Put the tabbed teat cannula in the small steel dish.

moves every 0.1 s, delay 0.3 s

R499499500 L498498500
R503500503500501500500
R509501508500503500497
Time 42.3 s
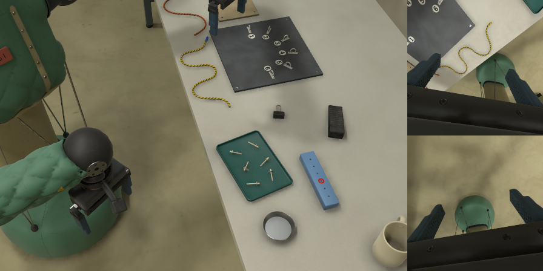C553 R449727369500600500437500422110e335688317 L516708502500600500437500422110e482634623

R519504516500507500500 L499499500
R528506523500510500487
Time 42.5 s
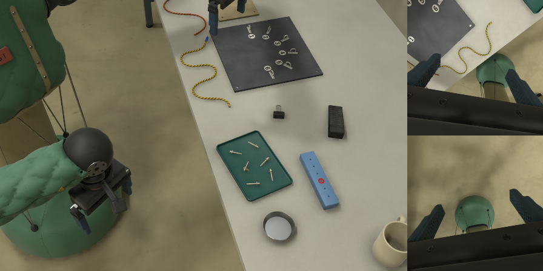C553 R449728370500600500437500423110e336688317 L516708502500600500437500422110e482634623

R535508528500513500500
R537508530500515499491e548499513
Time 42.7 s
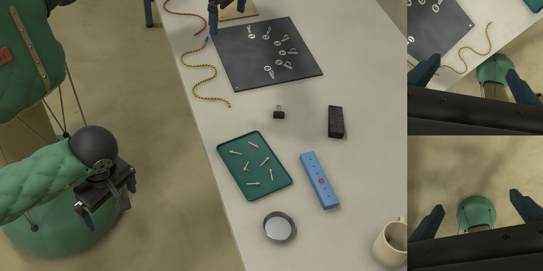C553 R453728373500600500433500426107e341688318 L516708502500600500437500422110e482634623

R538508531500517499500
R538507531500518499491
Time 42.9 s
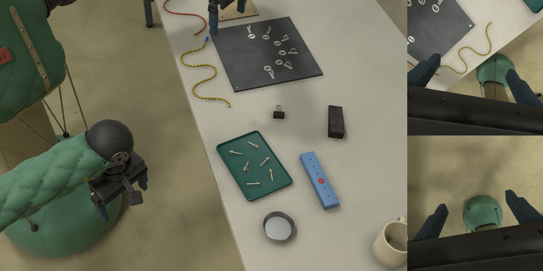C553 R461730379499600500426499432097e350689320 L516708502500600500437500422110e482634623

R537508531500518499500
R536508529500518499491
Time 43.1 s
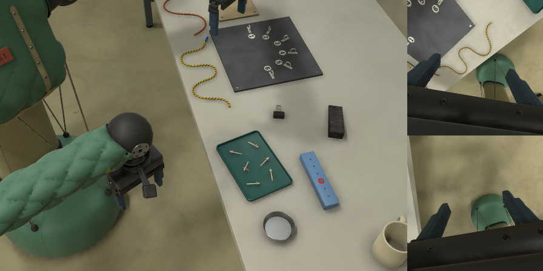C553 R469732385499600500419500442088e360688323 L516708502500600500437500422110e482634623

R536508529500518499500e546502522
R536508529500518499491e544501523
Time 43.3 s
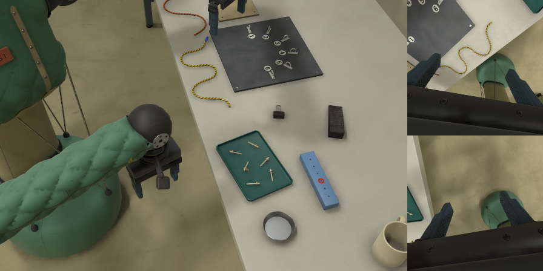C553 R478734392500600500412500453079e370688327 L516708502500600500437500422110e482634623

R535507528500517499500e542502524
R534508528500517500491
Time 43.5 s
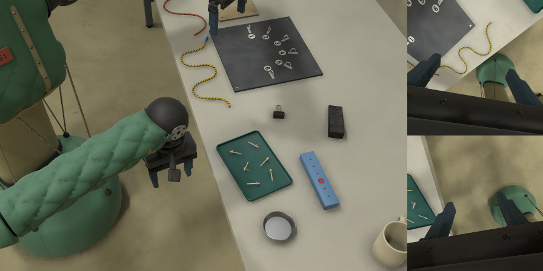C553 R486737398500600500406500466070e379688331 L516708502500600500437500422110e482634623

R535509528500518500500
R536511530500518499490
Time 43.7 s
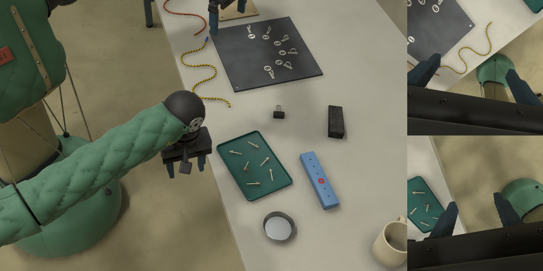C553 R494738404500600500402500478061e387688336 L516708502500600500437500422110e482633623

R537513530500518499500
R537514529500518499494e538508532
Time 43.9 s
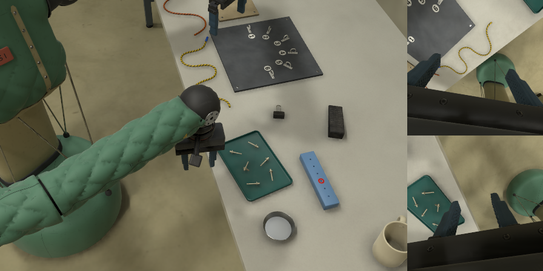C553 R501741410499600500400499491052e396689341 L516708502500600500437500422110e481633623

R536518529500517499500e539509535
R534521528500516499500e535514534
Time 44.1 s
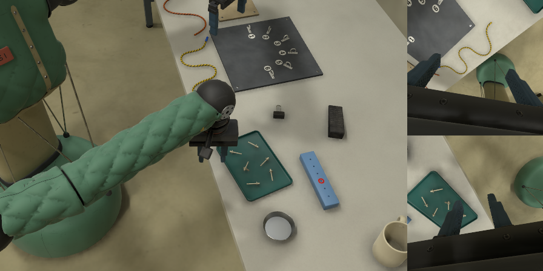C553 R512745418499600500400499508036e404691347 L516708502500600500437500422110e481633623

R530525524500514499500e530518531
R523528518500512499500
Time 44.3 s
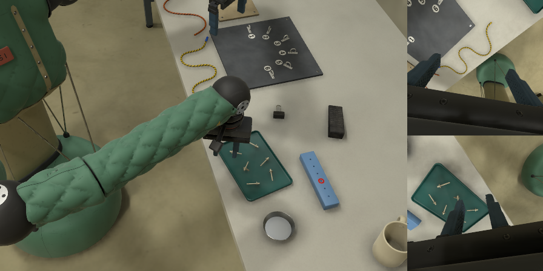C553 R518748423499600500402499518036e412691354 L516708502500600500437500422110e481633623

R514526511500509499500
R505521505
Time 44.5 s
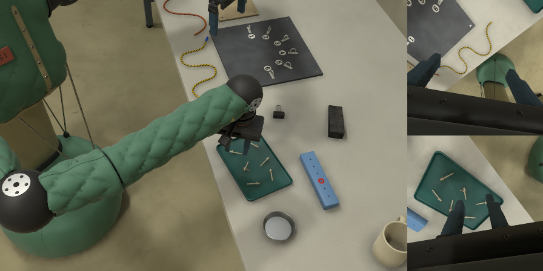C553 R525753429499600500404499529036e418695360 L516708503500600500437500422110e481633623

R501512501500501499500
hold
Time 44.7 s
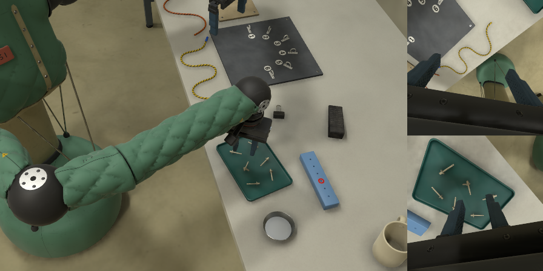C553 R529760431499600500407499535036e421698364 L516708502500600500437500422110e482633623

hold
hold
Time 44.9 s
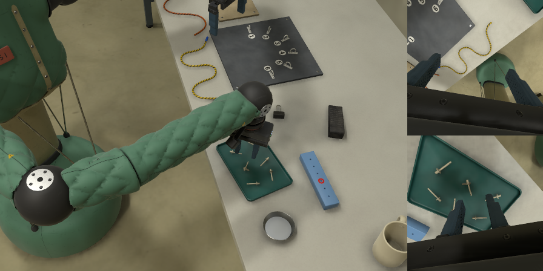C553 R529763432500600500407500536036e421700364 L516708502500600500437500422110e481633623

hold
R498498500
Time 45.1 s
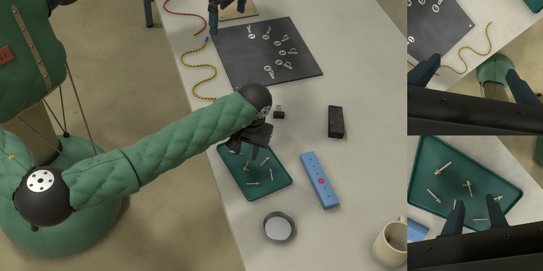C553 R529763432500600500407500536036e422700364 L516708503500600500437500422110e481633623

R497497499
hold
hold
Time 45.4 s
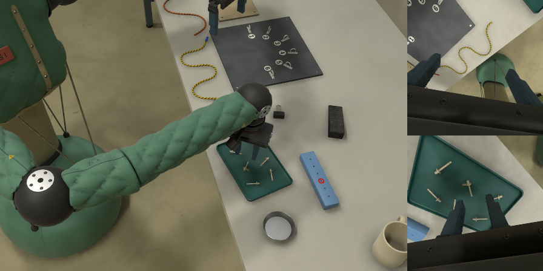C553 R529763432500600500407500536036e421700364 L516708502500600500437500422110e482633623

hold
R500503498500500500495
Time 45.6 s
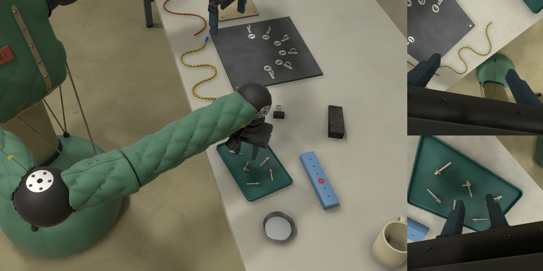C553 R529763431500600500407500536036e421700364 L516708502500600500437500422110e482633623

R501508496500501500487
R502513495
R502515495500501500492e506510507
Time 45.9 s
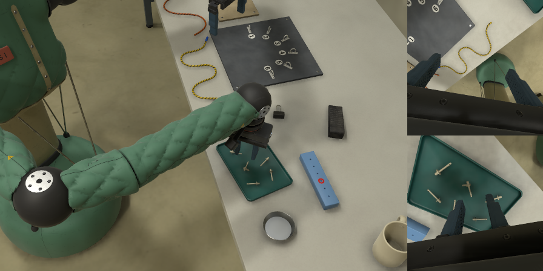C553 R529763431500600500407500536036e421700364 L516708502500600500437500422110e482633623

R501513497
R499510499
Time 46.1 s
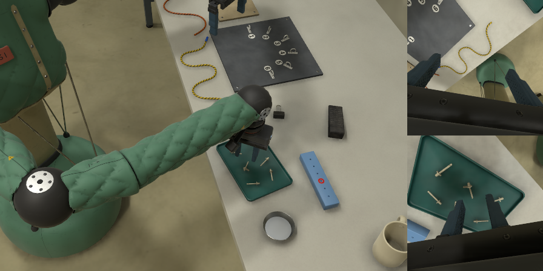C553 R529765430500600500407500537023e421702364 L516708502500600500437500422110e482633623

R498507500
R499505500
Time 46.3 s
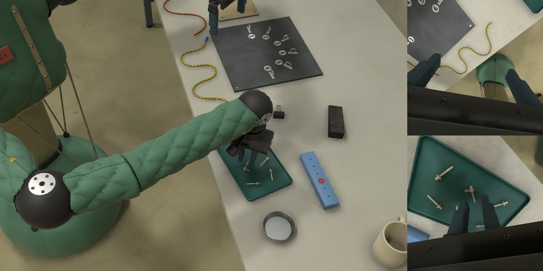C553 R530769429500600500407499538022e422703364 L516708502500600500437500422110e482633623

R499502500
hold
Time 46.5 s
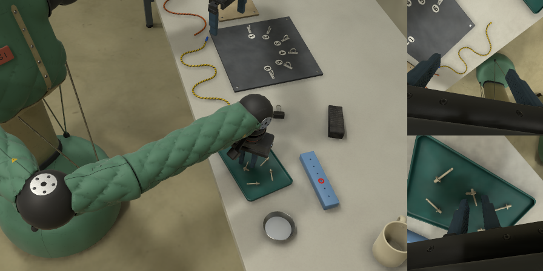C553 R530771429500600500407499538022e422704364 L516708502500600500437500422110e482633623

hold
R499498500500500499478
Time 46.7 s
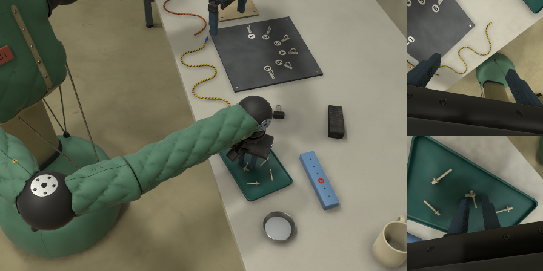C553 R530772429500600500407500538022e422705364 L516708502500600500437500422110e482633623

hold
hold
hold
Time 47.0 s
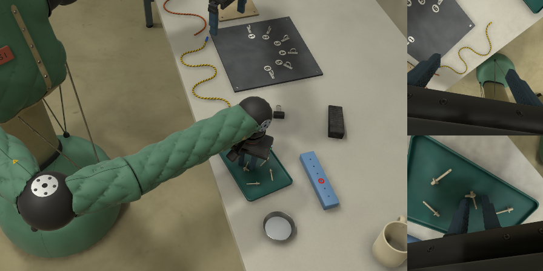C553 R530773429500600500407500538022e421705364 L516708502500600500437500422110e482633623

hold
hold
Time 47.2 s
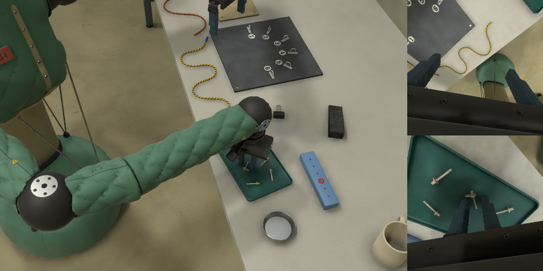C553 R530773429500600500407500538005e421705364 L516708502500600500437500422110e482633623

hold
hold
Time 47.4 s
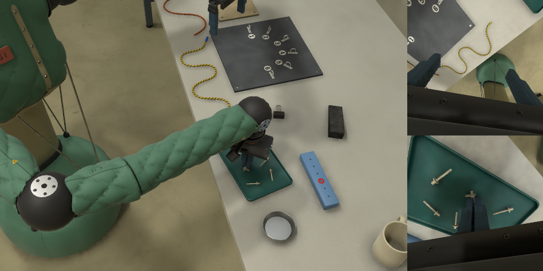C553 R530772429500600500407500538001e421705364 L516708502500600500437500422110e482633623

R498491500
R499481499
R501471494
R503466487e503485503 Le504500495
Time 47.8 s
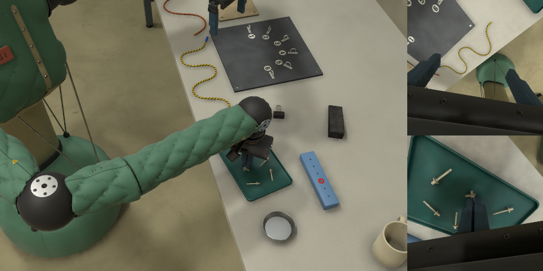C553 R530772429500600500407500538001e421705364 L516708502500600500437500422110e482633623

R507467475e501486501
R512474464e502490502
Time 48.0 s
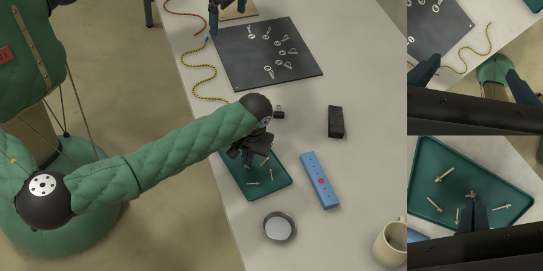C553 R531766428500600500407500538001e421702364 L516708502500600500437500422110e482633623

R515484456
R515492455
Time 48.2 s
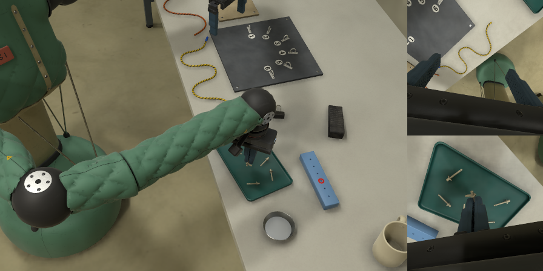C553 R532759424500600500407500538001e420698363 L516708502500600500437500422110e481633623

R516496454
R515499454
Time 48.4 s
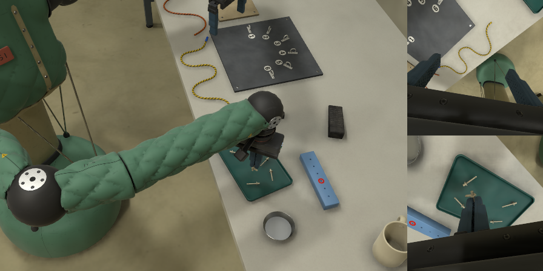C553 R536756415500600500407500538001e419696362 L516708502500600500437500422110e481634623

R515502454e509505509
R515506456e509506511
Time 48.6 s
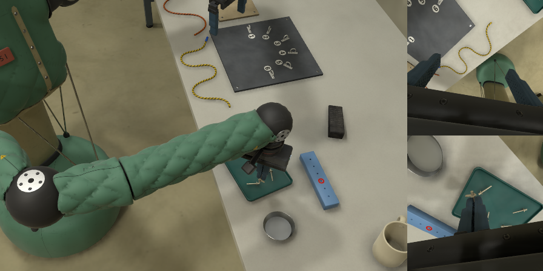C553 R539755405500600501407500538001e419697362 L516708502500600500437500422110e481633623

R513512462
R509519471499500500500
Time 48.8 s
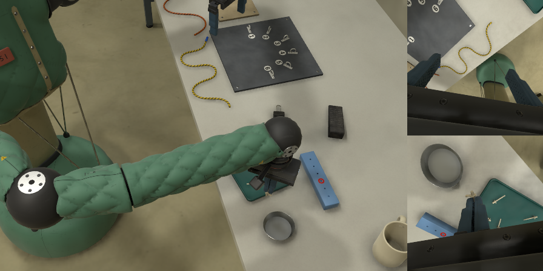C553 R543756395500600501407500538001e420697362 L516708502500600500437500422110e481633623

R505517483
R501513494
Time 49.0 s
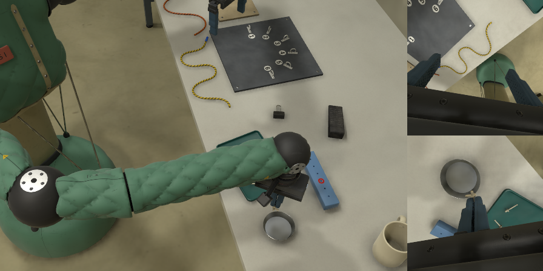C553 R546759387500600501407500538001e420699363 L516708502500600500437500422110e481633623

R499507498
hold
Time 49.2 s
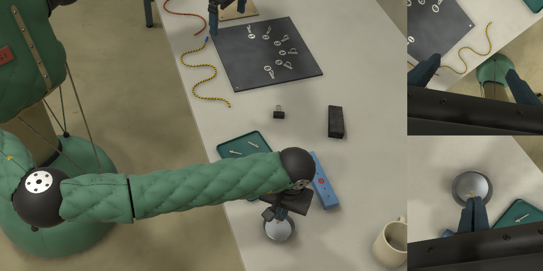C553 R548763382500600500407499538001e421701364 L516708502500600500437500422110e481633623

hold
hold
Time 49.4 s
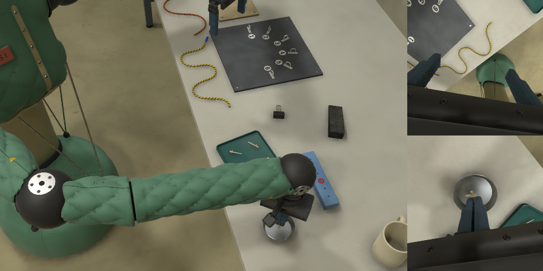C553 R548765382500600500407500538001e421702364 L516708502500600500437500422110e481633623

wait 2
R499498501
hold
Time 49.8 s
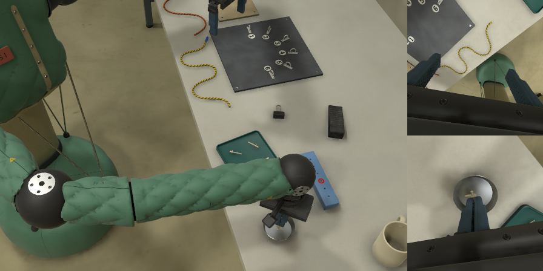C553 R548765382500600500407500538001e421702364 L516708502500600500437500422110e481633623

R498498501
hold
hold
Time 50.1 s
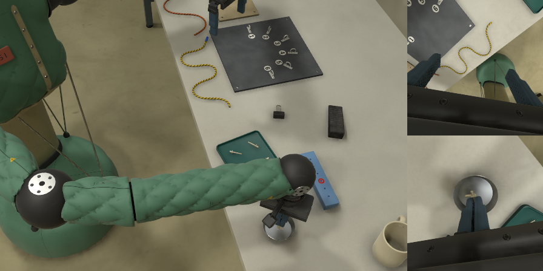C553 R548765382500600500407500538001e422702364 L516708502500600500437500422110e481633623

R499504501
R499510502
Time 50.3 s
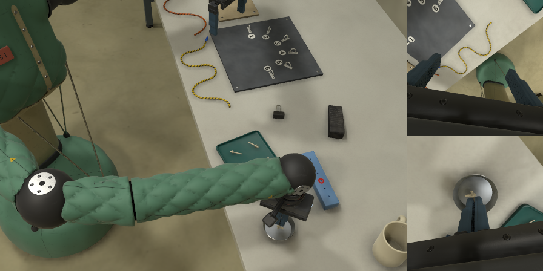C553 R548765382500600500407500538001e422702364 L516708502500600500437500422110e481633623

R499513502
R499512501
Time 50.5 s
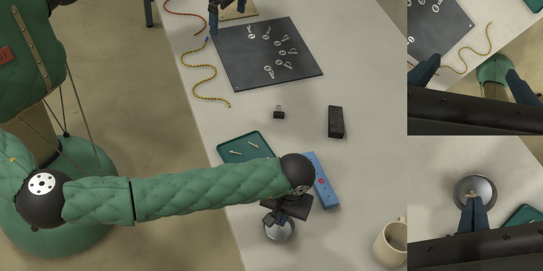C553 R548766382500600500407500538001e422703364 L516708502500600500437500422110e481633623

R499510501
R498506500e507507509
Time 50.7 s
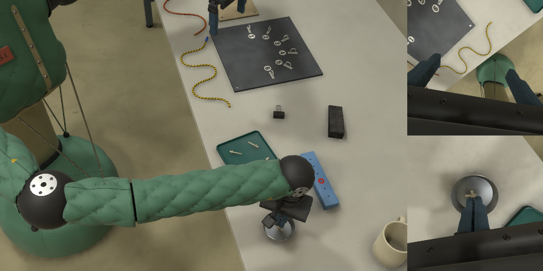C553 R548769383500600500407500538001e422705365 L516708502500600500437500422110e481633623

R498502500e508503509
hold
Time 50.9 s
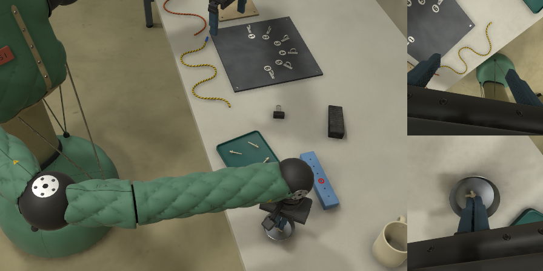C553 R548772383500600500407500538001e422706365 L516708502500600500437500422110e481633623

hold
hold
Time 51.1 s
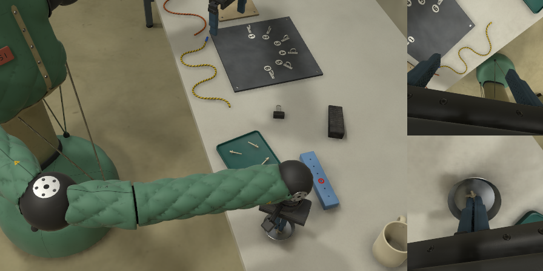C553 R548772383500600500407500538001e422706365 L516708502500600500437500422110e481633623

R499498500500500500512
hold
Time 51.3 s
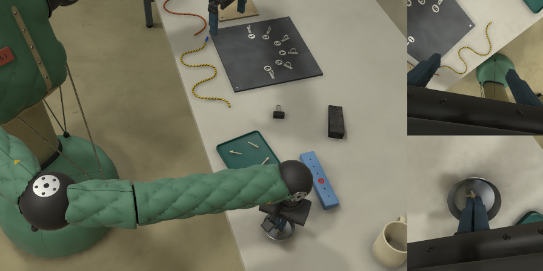C553 R548772383500600500407500538001e422706365 L516708502500600500437500422110e481633623

hold
hold
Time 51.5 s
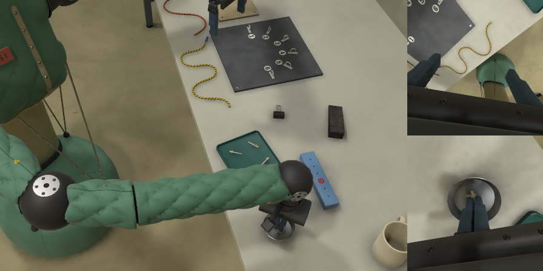C553 R548772383500600500407500538005e422706365 L516708502500600500437500422110e481633623

R498497500
R498491500
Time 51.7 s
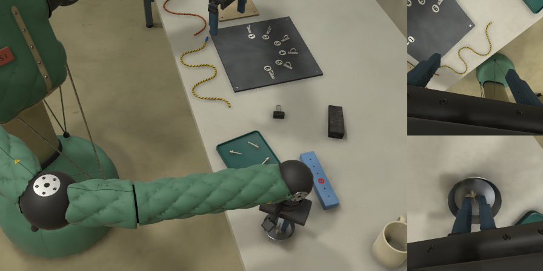C553 R548772383500600500407500538013e422706365 L516708502500600500437500422110e481633623

R498482500500500499510
R497471500
R494462501500500500530
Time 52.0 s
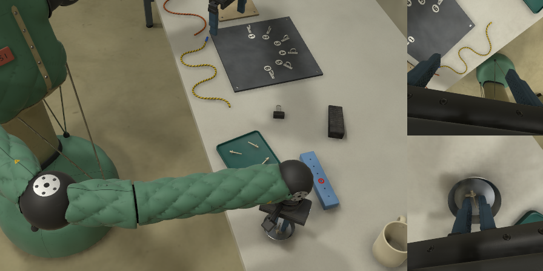C553 R548771383500600500407500538013e422705365 L516708502500600500437500422110e481633623

R488456503e499481499 Le505499495
R482456505500500500511e495479494
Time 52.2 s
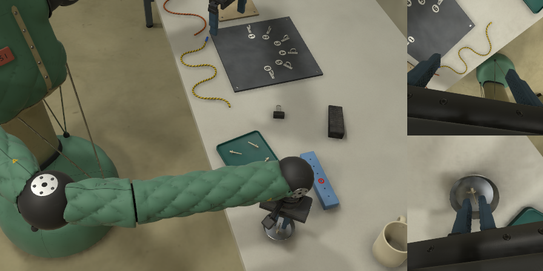C553 R548766383500600500407500538017e421703364 L516708502500600500437500422110e481633623

R478462506e492484491
R476469506e490489490
